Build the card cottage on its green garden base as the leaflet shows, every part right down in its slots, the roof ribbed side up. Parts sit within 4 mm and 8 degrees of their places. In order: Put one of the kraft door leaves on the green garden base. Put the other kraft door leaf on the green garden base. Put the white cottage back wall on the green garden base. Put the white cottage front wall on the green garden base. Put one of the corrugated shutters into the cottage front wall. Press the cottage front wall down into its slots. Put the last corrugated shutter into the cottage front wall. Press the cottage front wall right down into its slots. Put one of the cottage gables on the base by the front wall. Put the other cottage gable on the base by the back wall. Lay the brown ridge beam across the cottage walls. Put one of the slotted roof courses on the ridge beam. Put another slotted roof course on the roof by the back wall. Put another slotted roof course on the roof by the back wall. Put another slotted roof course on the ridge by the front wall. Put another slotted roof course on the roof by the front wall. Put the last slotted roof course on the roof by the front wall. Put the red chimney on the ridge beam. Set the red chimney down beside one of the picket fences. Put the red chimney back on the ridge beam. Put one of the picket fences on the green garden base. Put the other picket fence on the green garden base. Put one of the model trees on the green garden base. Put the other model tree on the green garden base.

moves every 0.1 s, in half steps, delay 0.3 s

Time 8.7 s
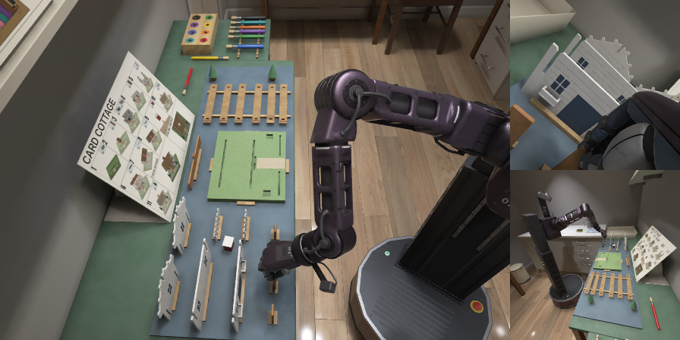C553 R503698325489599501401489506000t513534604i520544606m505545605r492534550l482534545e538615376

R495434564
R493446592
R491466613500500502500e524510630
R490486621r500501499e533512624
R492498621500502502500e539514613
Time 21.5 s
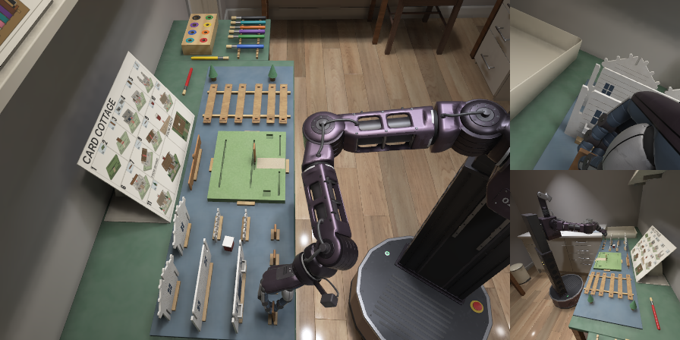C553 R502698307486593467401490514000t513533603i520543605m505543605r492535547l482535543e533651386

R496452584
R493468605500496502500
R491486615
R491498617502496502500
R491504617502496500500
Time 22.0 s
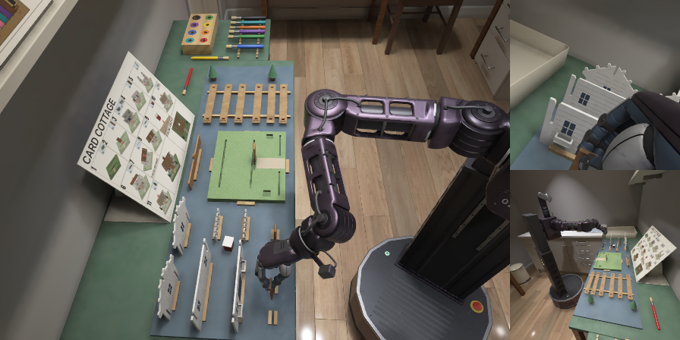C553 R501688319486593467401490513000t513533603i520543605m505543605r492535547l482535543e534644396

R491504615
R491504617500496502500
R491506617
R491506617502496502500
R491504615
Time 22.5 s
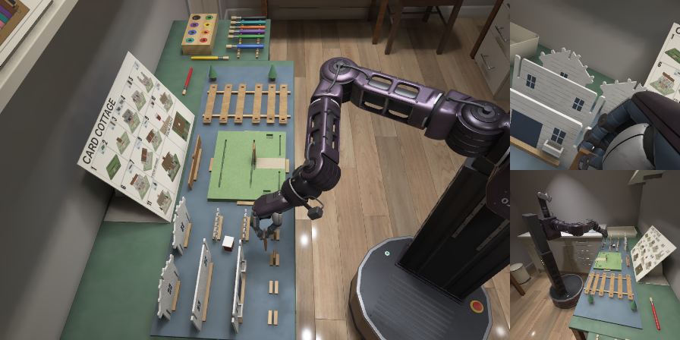C553 R498688351486593467401489510000t513533603i520543605m505543605r492535547l482535543e549643427

R489504615500496500500
R489506617500496500500
R489506617500496502500
R491506617
R491506615502498502500
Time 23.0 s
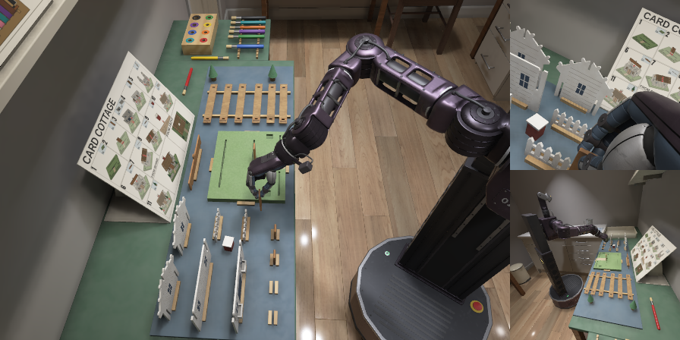C553 R495689380487593467401488506000t513533603i520543605m505543605r492535547l482535543e567640444

R490508611502496500500
R490514599e521470507
R491520581500498502500
R496526549
R500526524
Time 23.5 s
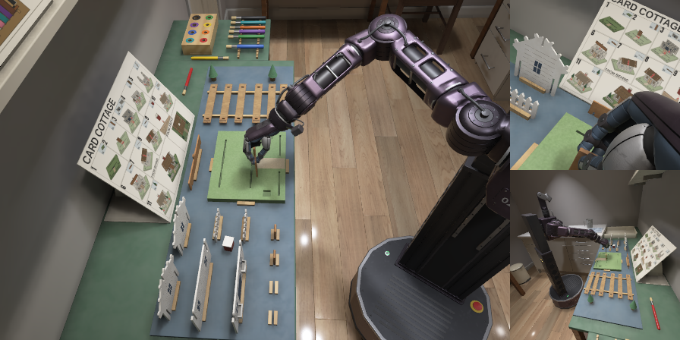C553 R492692407487594467401487503000t513533603i520543605m505543605r492535547l482535543e578632449

R501518506
R500506498502500500500
hold
hold
hold
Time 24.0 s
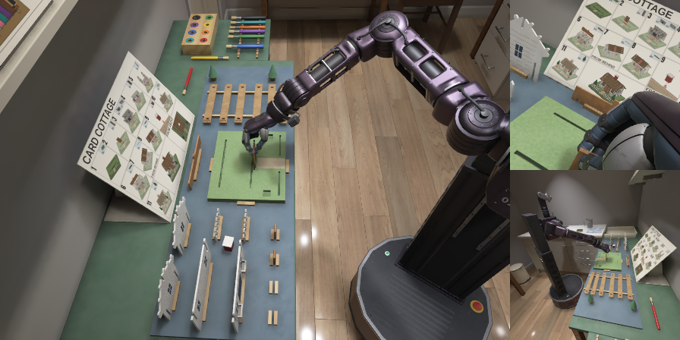C553 R492696415486593467401486503000t513533603i520543605m505543605r492535547l482535543e579632450

hold
R501500496
R501502494
R501502492
Rt505532480i496484491m498480486r500501499
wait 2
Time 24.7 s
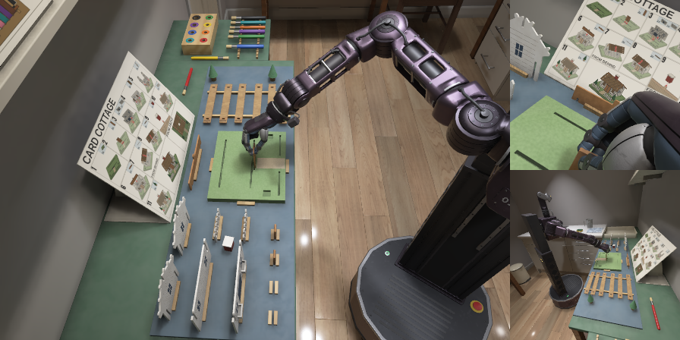C553 R492696415486594468401486503000t513533603i520543605m505543605r492535547l482535543e579632449

R502500498499500504500
R502500498499500508500
Rt504532480i497482490m498482487
hold
hold
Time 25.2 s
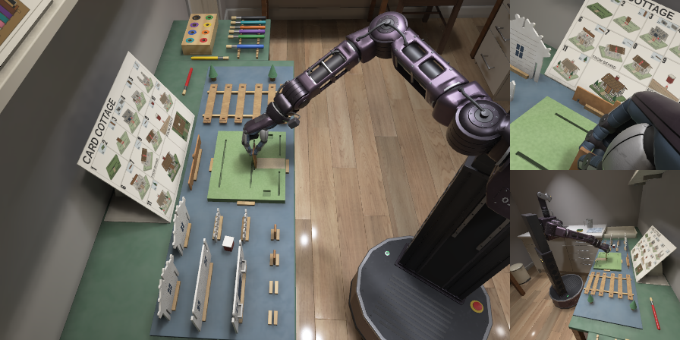C553 R491697414485593467401485503000t514533603i518544605m505542605r492536547l482535543e579632450

R504502497499492504500
R504504497498486511500e493486495
R502504500500488510500
R500500498
hold
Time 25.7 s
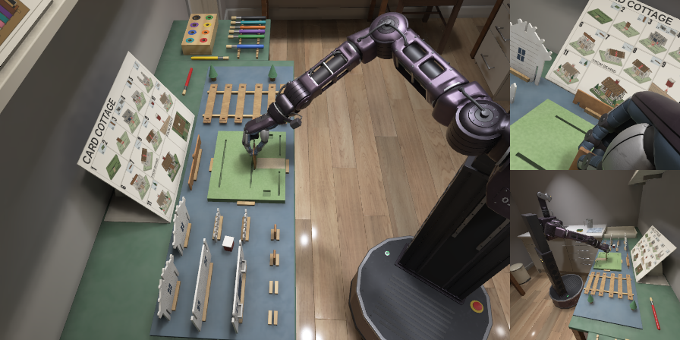C553 R492697414483592466402481500000t514533603i519544605m505542605r492536547l482535543e579633450

hold
Rt503532480i496483491
R501500494500502498500
R501500494500504498500e493500497
R501502494e493500497
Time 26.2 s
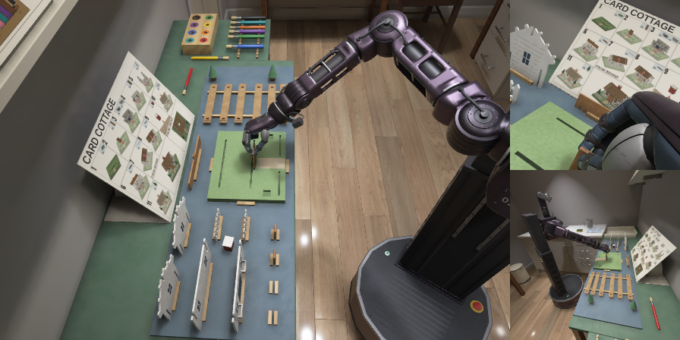C553 R491697415481592465403478496000t514533603i520544605m505542605r492536547l482535543e579631450

R501506496e496504499
R501510496e494510499
R501514496e494512499
R501512496e498510500
Re498508500
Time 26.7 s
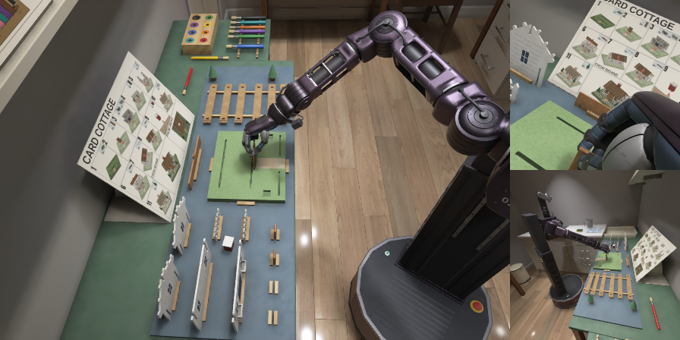C553 R491698414481592465402479498000t514533603i520544605m505542605r492536547l482535543e579632449

Re496504499
Re498496498
hold
Rt502532480i495484491
Rt501525487i496488494m498486491
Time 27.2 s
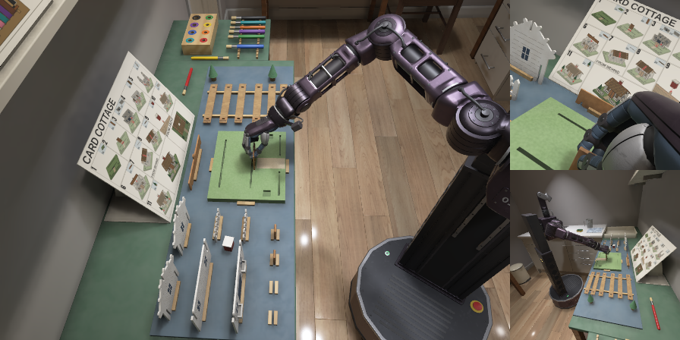C553 R491700414481592465402479498000t514533603i520544605m505542605r492536547l482535543e578634450

Rt500509496i499496498m499495497
Rt500499500i501501500m500501500
Rt500497500i503502500m500503500
Rt500496500i501504500m500505500
Rt499494501i500507500m500510500r500499503l500498502
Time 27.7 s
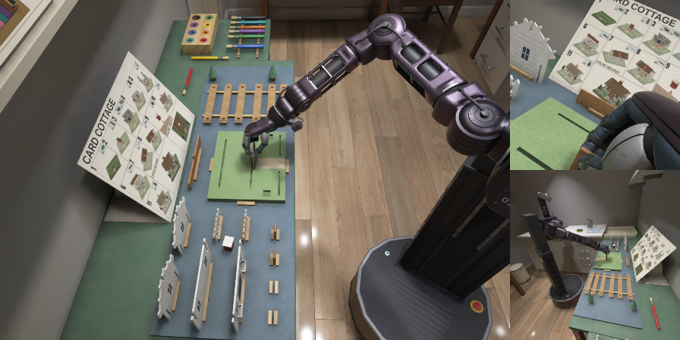C553 R491700414481592465402479498000t514532603i519546605m505543605r492536547l482535543e578633450

Rm500507500l500499502
Rt499498501i500503500r500498505l500499504
Rr500499503
Rt500501500
Rr500500502l500500501
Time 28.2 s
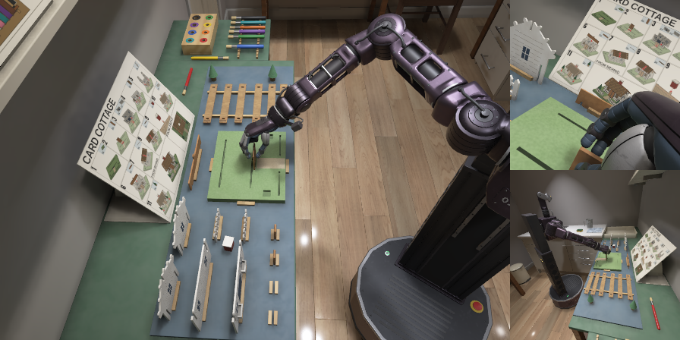C553 R491700414481592465402479498015t513525604i520553605m505553605r492535550l482534546e578634450

R501498496l500500501
R501496496r500500502l500500501
R501486496r500500502l501499502
R501474494502502500500
R496460478
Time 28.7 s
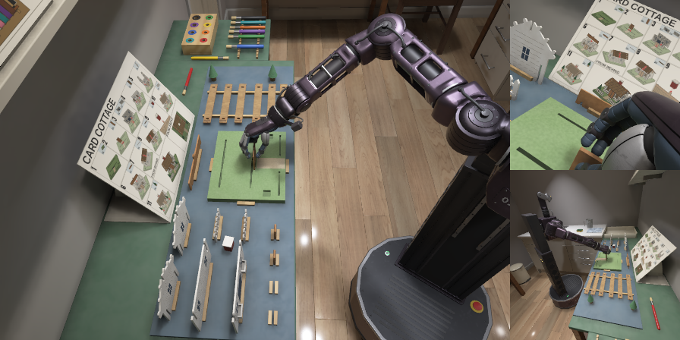C553 R491699414481592465402479498014t513526604i520553605m505553605r492534554l481534548e578633450

R491452457504502499500r500500501
R479462426508502497500
R469474398511504496500
R462486383511504496500
R459488379511504496500
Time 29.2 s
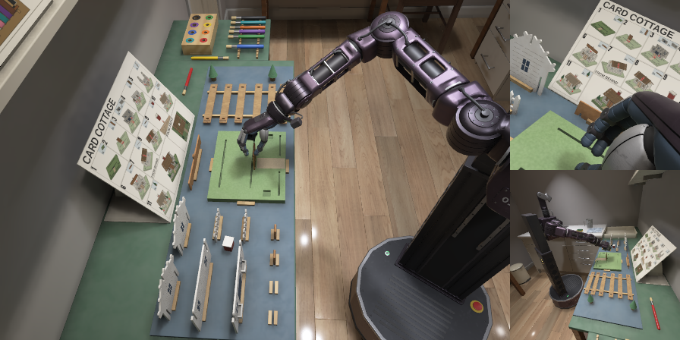C553 R489691408481593468402480499014t513526604i520553605m505553605r492534555l482533550e578634449

R462490381513504496500
R464490380514506498500
R464492380514506498500
R464492382512506498500
R464492382511504496500
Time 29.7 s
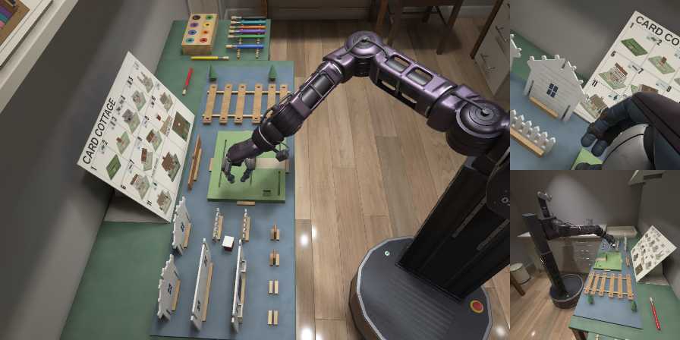C553 R480688380484596479401484501014t513526604i520553605m505553605r492534556l482533550e558639437

R464490380511504496500
R464492382513504496500
R464492382514504498500
R464490382514504498500e458506369
R465492386512504498500e466502360
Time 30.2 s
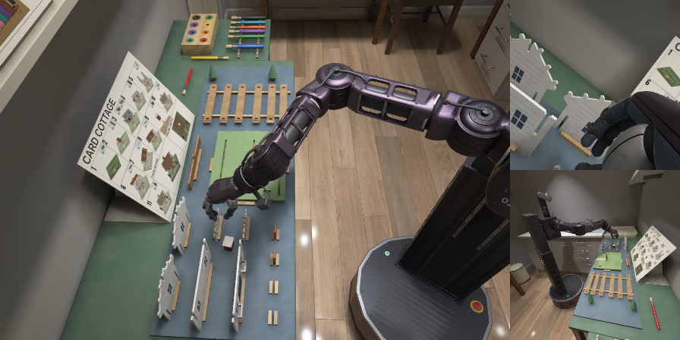C553 R471687352487599489401487503014t513526604i520553605m505553605r492534556l482533550e540645412

R469498398510504498500e480498370
R476510419508504499500
R485516448506502501500
R492522475
R499516492
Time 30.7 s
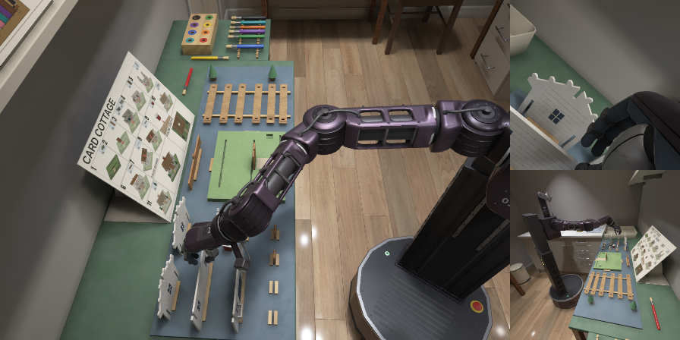C553 R463686328490599498401490505014t513526604i520553605m505553605r492534556l482533550e533646385

hold
hold
R502498502
hold
hold
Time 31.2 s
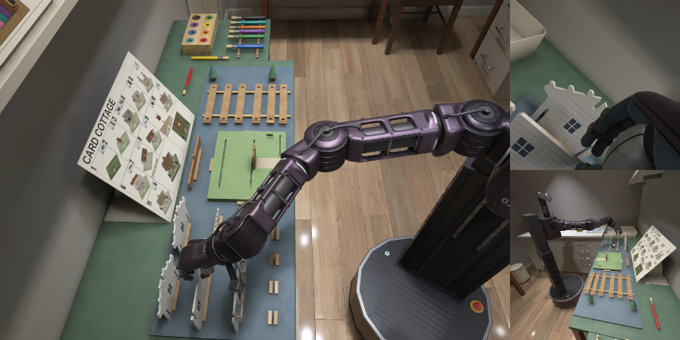C553 R462690323489599501401489506014t513526604i520553605m505553605r492534556l482533550e533647375

hold
R503496504
R505496505
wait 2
R502498500
hold
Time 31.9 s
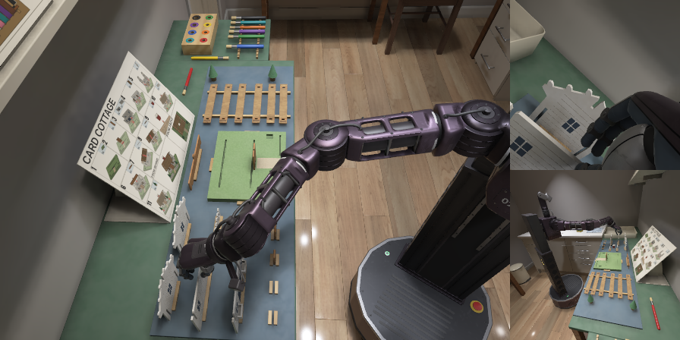C553 R462690323489599500401489506014t513526604i520553605m505553605r492534556l482533550e533647376

R502500500
R502508502
R502518502
R502524500
R502522500
R502514500
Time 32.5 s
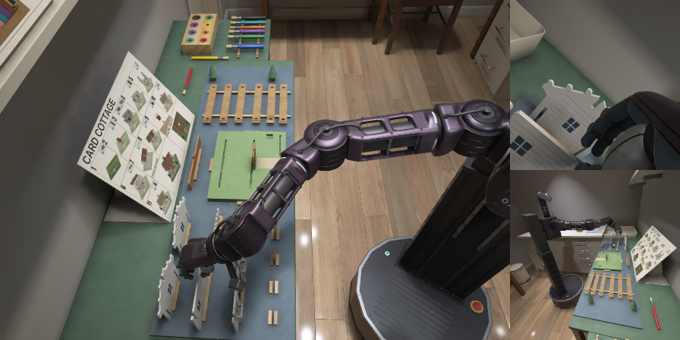C553 R462691323489599500401489506014t513526604i520553605m505553605r492534556l482533550e533648376

hold
hold
Rt500504500i500496500m500496500
hold
Rt500504500i500496500m500496500
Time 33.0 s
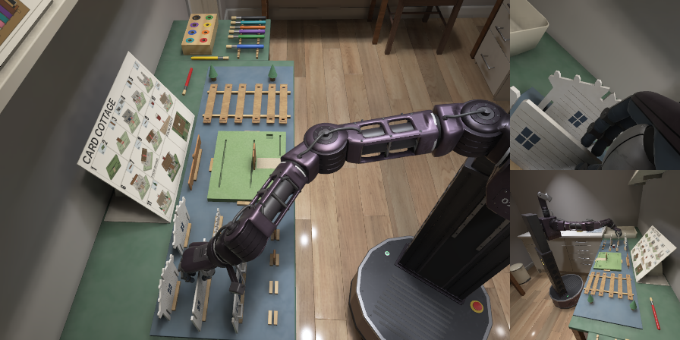C553 R461695323489599500401489506014t513526604i520553605m505553605r492534556l482533550e533649375

Rt500504500i500496500m500496500
Rt500504500i500496500m500496500
Rt500504500i500496500m500495500
Rt500499500i499495500m500499500
Rt501514494i498494497m499494496r500500499l500500499
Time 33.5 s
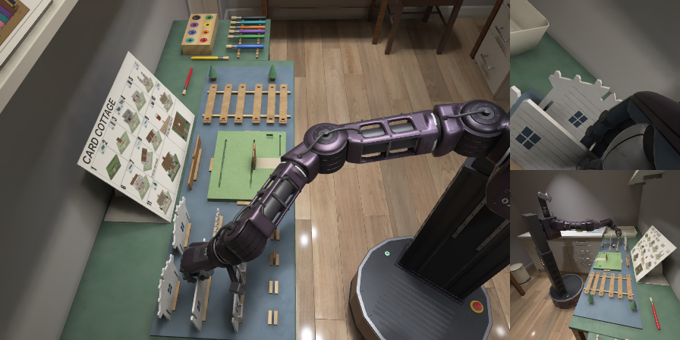C553 R461695323489599500401489506003t513531604i520547605m505547605r492534556l482533550e533649375

Rt504529485i497488494m499488493r500500497l500500498
Rt506538475i496483490m499484489
Rt506536477r500500498l501500498
R502490500i495482490m498483489r500500498l501501498
R502482500r500500498
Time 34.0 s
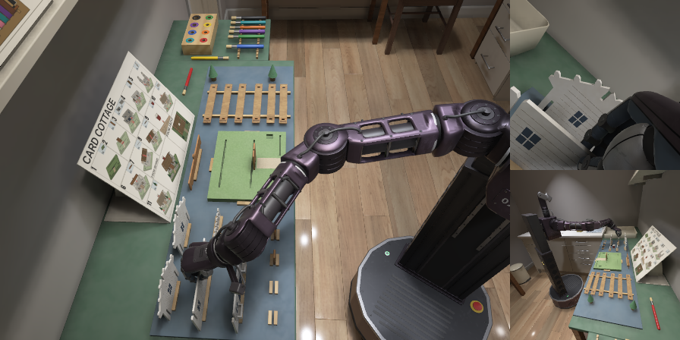C553 R461695323489599500401489506000t513533604i520545605m505545605r492534554l482533549e533649375

R504476499r500500498l500500498
R504478501
R504484501500502500500r500500498l500500498
R502492502
R502496500
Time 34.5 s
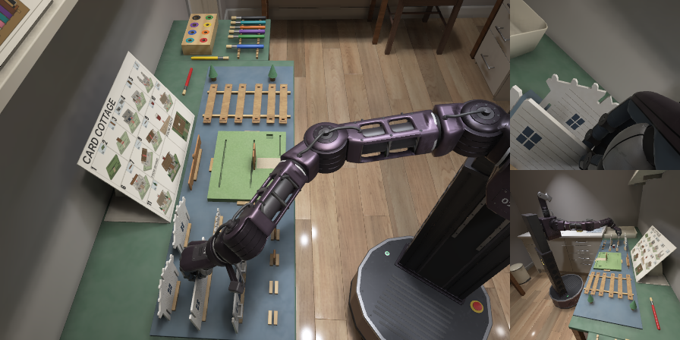C553 R461693323489599501401489506000t512534603i519545605m505545604r492534551l483534546e533649375

Rr500501498l500501499
hold
hold
R504486501
R505472505r499501499l500501499
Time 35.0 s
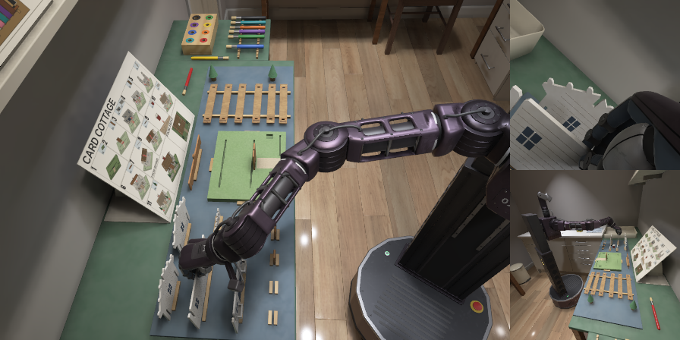C553 R461691323489599501401489506000t512534603i519545605m505545604r492535548l482534543e533648375

R505450519
R505436540
R508436570
R510448594
R510468608
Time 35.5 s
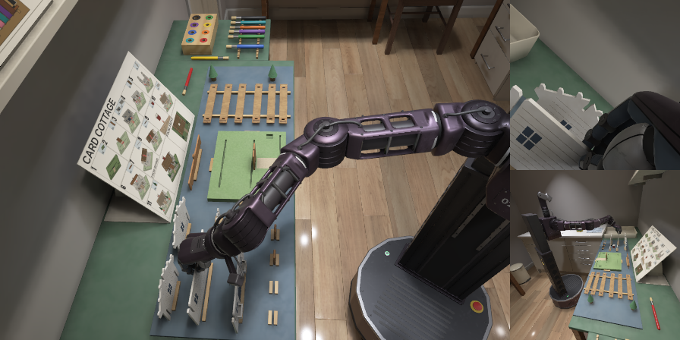C553 R461685325489599501401489506000t513534603i519545605m505545604r491536547l482535542e533646377

R509482614500498502500
R511494614
R511500616t505534478r500501500
R511504616
R511506614500500500500
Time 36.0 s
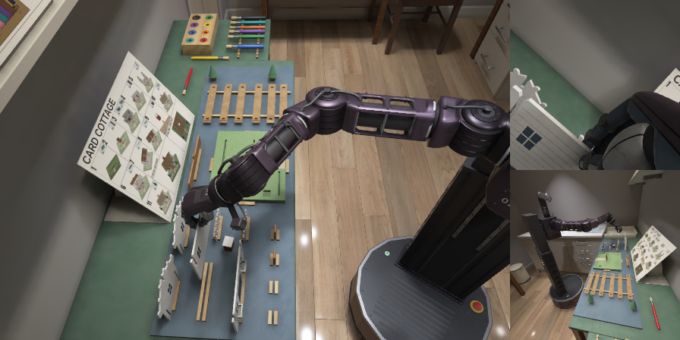C553 R463676352488599500401488505000t513534603i519545605m505545604r491536547l482535542e536643402

R511508612
R509508614500500502500
R509508616
R511506614e547496563
R511508612e546498555
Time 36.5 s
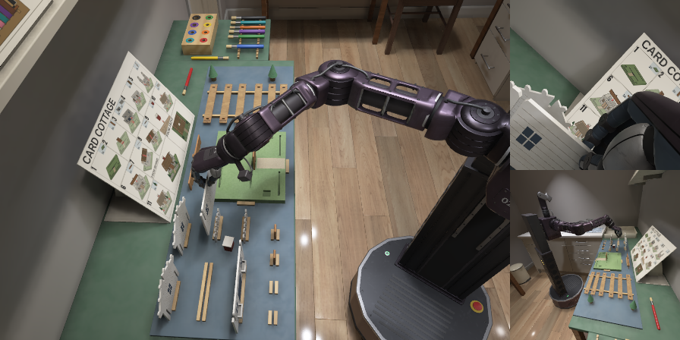C553 R465677377488599501401488505000t512534603i519545605m505545604r491536547l482535542e543642419

R508510610e547502549
R509514604500500502500
R508522594
R508530572
R504536550
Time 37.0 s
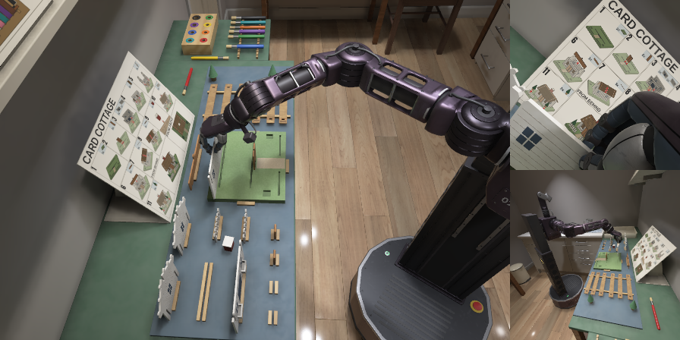C553 R467680407487599500401487505000t512534603i519545605m505545604r491536547l482535542e557641436

R505536528
R502530512500500500500
R502518502
hold
hold
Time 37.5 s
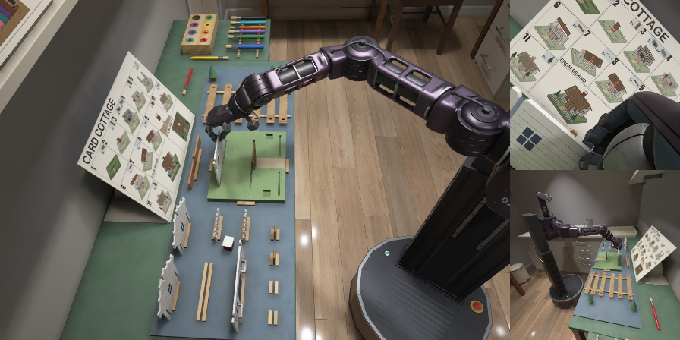C553 R468688419486599500401486505000t512534603i519545605m505545604r491536547l482535542e561641439

hold
hold
R501498496
R501498494
R501500492
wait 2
R502498498
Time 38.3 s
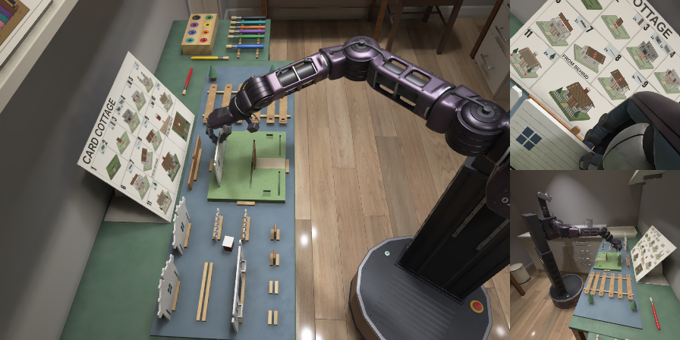C553 R468689419486599500401486505000t512534603i519545605m505545604r491536547l482535542e561641439

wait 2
R502500500
R502504500
R502508500
R502512498
R500512498500500502500
R502510498t505534479
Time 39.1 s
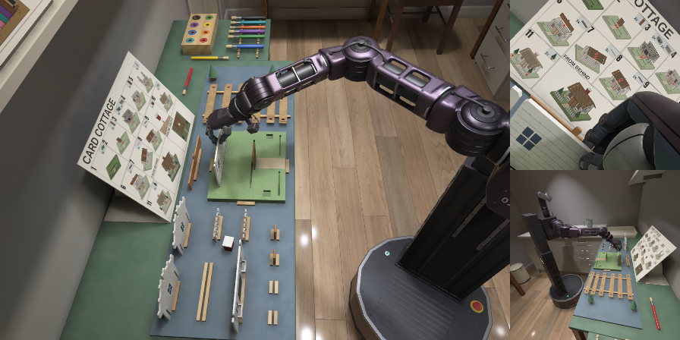C553 R468690419486599500401486505000t512534603i519545605m505545604r491536547l482535542e561641439

hold
hold
hold
hold
Rt502520491i498489495m499490495
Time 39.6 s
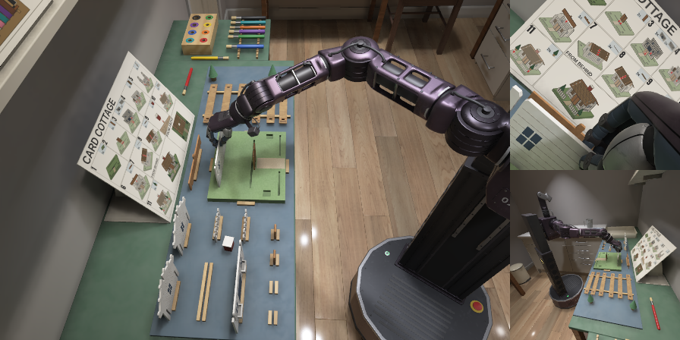C553 R468692419485599500401485505000t512534603i519545605m505545604r491536547l482535542e561641439

Rt500502500i500499500m500499500
Rt500498500i500502500m500502500
Rt500497500i499504500m501504500
Rt500495500i500506500m500506500r500500501l500500501
Rt500494500i500506500m500506500r500498503l500499503
Rr500498506l501498505
Rt501498500m500501500r500499504l500499503
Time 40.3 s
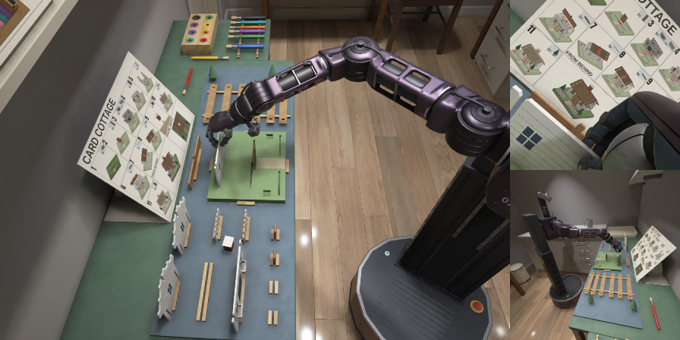C553 R468693419486599500401486505006t512530604i519549605m505549605r491536547l482535543e560641439

Rl501498503
Rr500500502l500499502
hold
Rr500500502l500500501
R502492498l500500501
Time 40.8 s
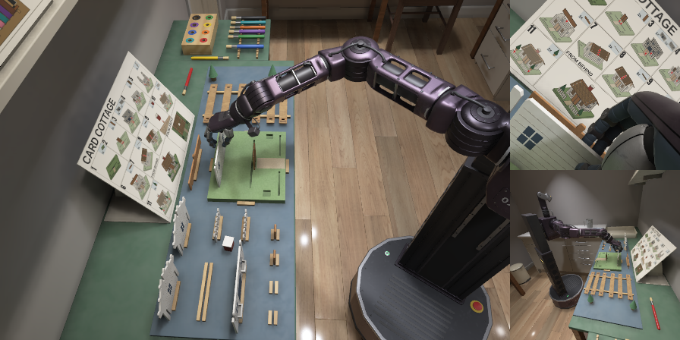C553 R468693419485599500401485505014t513526604i520553605m505552605r492534553l482533548e561641439

R502480498r500500501
R502466489
R505456471l501500501
R508458442
R513474409500500498500
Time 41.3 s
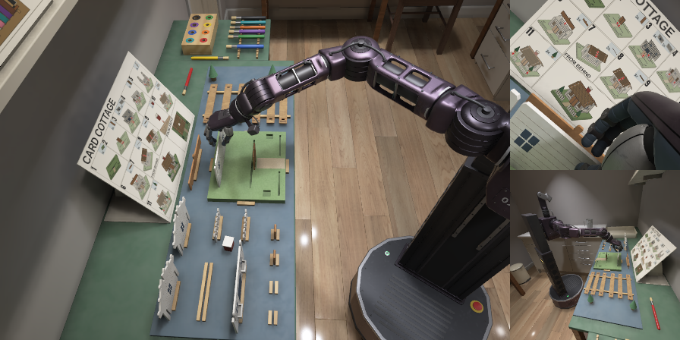C553 R468689419485599500401485505014t513526604i520553605m505552605r492534555l482533549e561641439

R517490386
R519498375
R520500377
R519500375500500498500
R521500375
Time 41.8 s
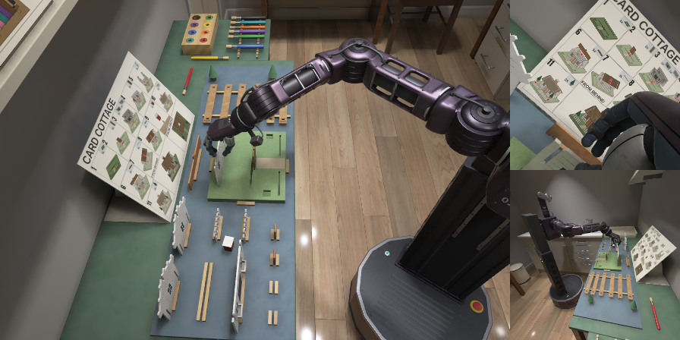C553 R471684398486599500401486505014t513526604i520553605m505552605r492534555l482532550e556640435

R520500377
R520500377502500498500
R520500377
R520500377
R522502377500500498500e457504414
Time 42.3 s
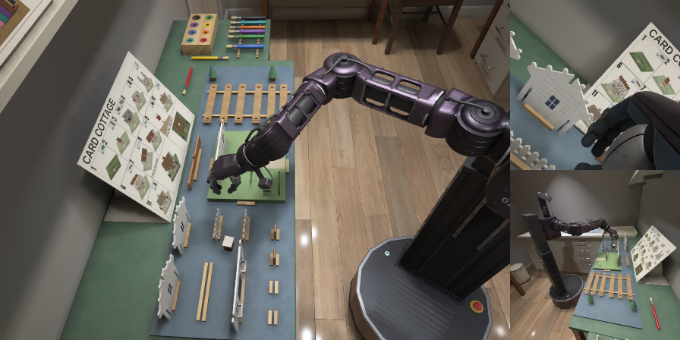C553 R475684371487599500401487506014t513526604i520553605m505552605r492534555l482532550e547642425

R522502377e462498407
R520500377
R519504383500500500500
R517510398
R514516425500500500500
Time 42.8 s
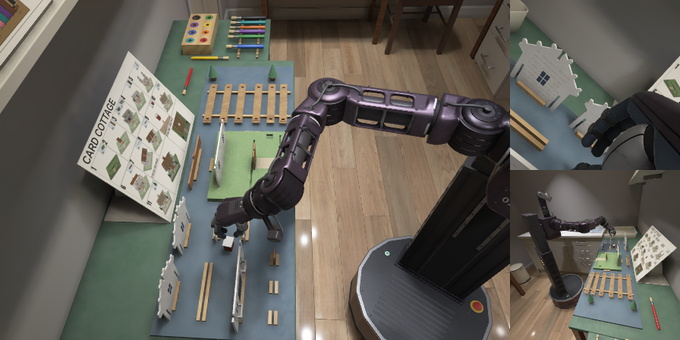C553 R480684338489599501401489506014t513526604i520553605m505552605r492534555l482532550e535644400

R511524456
R507522483
R503512495
hold
hold
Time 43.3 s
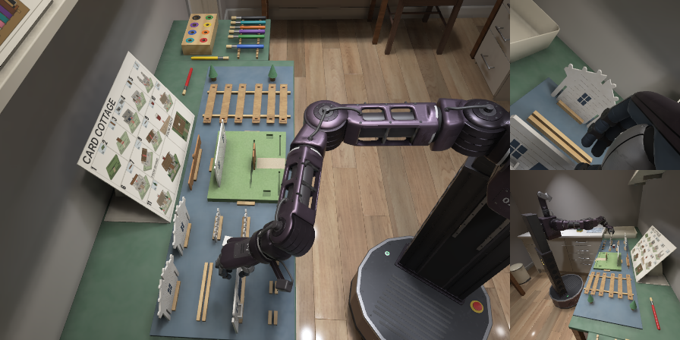C553 R483689322489599501401489506014t513526604i520553605m505552605r492534555l482532550e533643385

hold
hold
hold
R505498503
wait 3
R502510502e498494500
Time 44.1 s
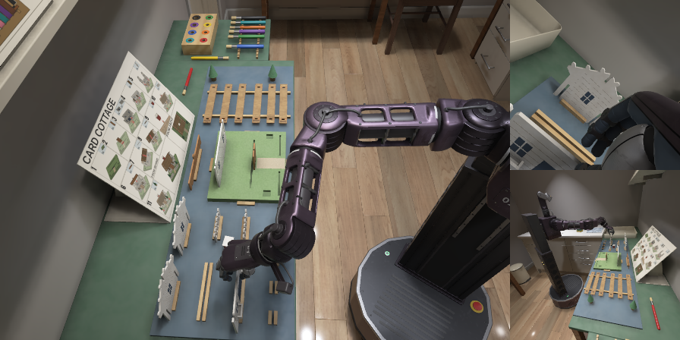C553 R483689322489599501401489506014t513526604i520553605m505552605r492534555l482532550e533644385

R500520502e500494500
R500524502e500498498
R502522500500500498500e500500498
R502516500
R502506500
hold
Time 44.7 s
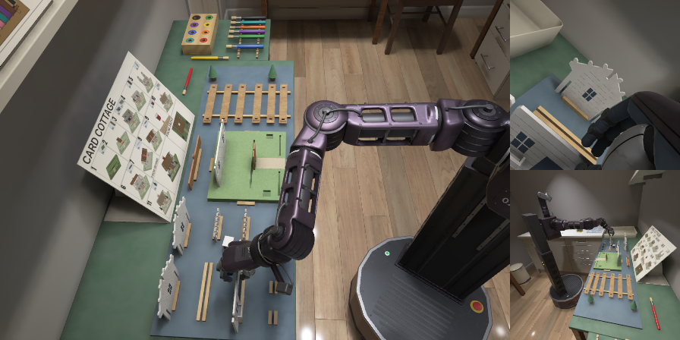C553 R483693322489599501401489506014t513526604i520553605m505552605r492534555l482532550e533643385

Rt500504500i500496500m500496500
hold
Rt500504500i500495500m500496500
Rt500504500i500495500m500496500
Ri500495500m500496500
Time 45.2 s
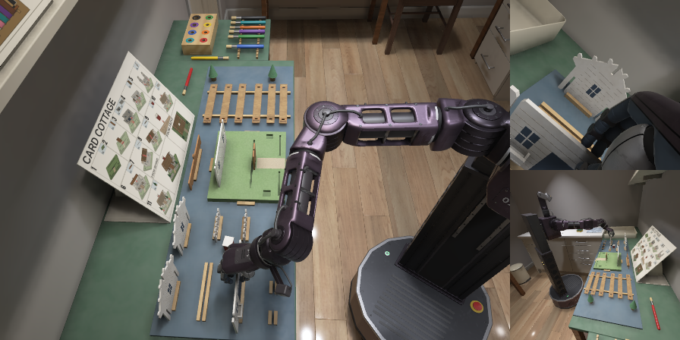C553 R483695322490600501401490506009t513529604i520550605m505549605r492534555l482532550e533643385

Rt500504500i500495500m500495500
Rt499500500i500497500m500499500
Rt501515494i498493497m500494497r500500499l500500499
Rt504529485i497487493m499488492r500500498l500500498
Rt506537476i496482489m498483488
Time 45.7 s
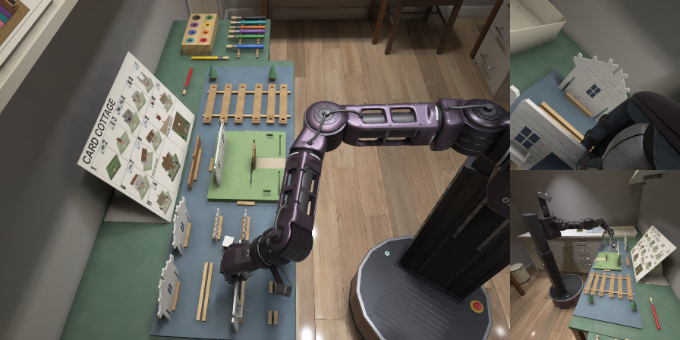C553 R483695322490600501401490506001t513531605i520545606m505545606r492534555l482532550e533643385

R504496499t506535477r500500498l501500498
R504490499i494482490m499483489r500500498l501500498
R502482500i496481490r500500498
R502478500t506534478r500500498l500500498
R502478500
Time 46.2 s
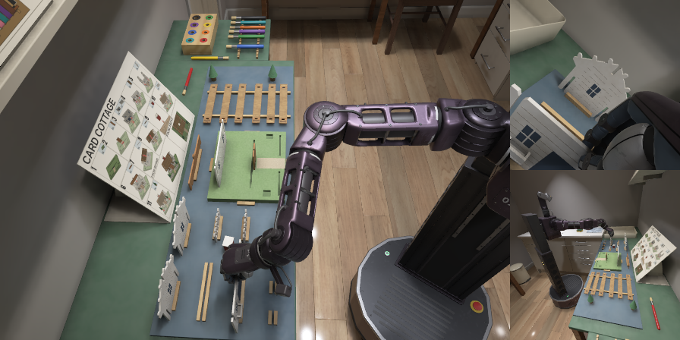C553 R483694322490600501401490506000t513534603i519544605m505544605r492534552l483533547e533643385

R504484499i496480489r500500498l500500498
R502490502
R502496502r500501498l500501498
hold
hold
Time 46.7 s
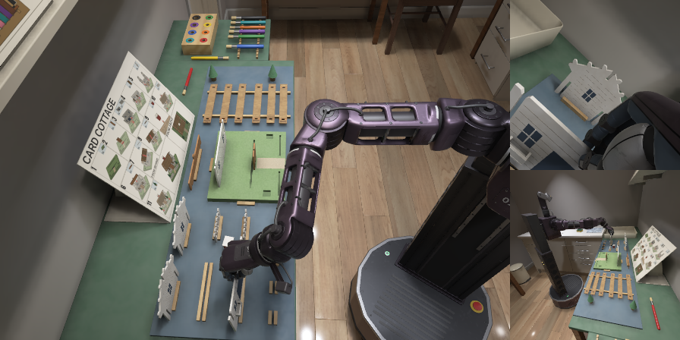C553 R483691322490600501401490506000t513534603i519545605m505544605r492534549l482533545e533642385

R502486502t505534479r500501499l500501499
R503470508
R505450528e507450527
R507438554500500502500e510434549
R508440584e518456580
R509456604500498500500e526494605
